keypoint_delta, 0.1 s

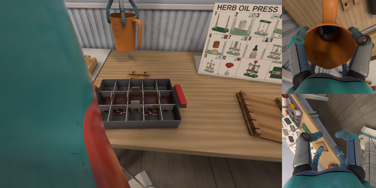R 460 85 -264, 42 82 38, -91 40 14, 47, tips 0 -30 124, 30 0 124, 0 30 123, -30 0 123. L -83 144 606, 0 100 -2, 18 -2 -98, 110, tips 0 64 122, 64 0 123, 0 -60 123, -59 0 125. Base. Head 58 46. Camera 352, 0 72 69, 100 0 0

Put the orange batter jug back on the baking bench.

R500500500504498499496502500i500500500m500500499r499500500 L494532515499501517501498488t500458497i440500489m500560482r554500489 E500500
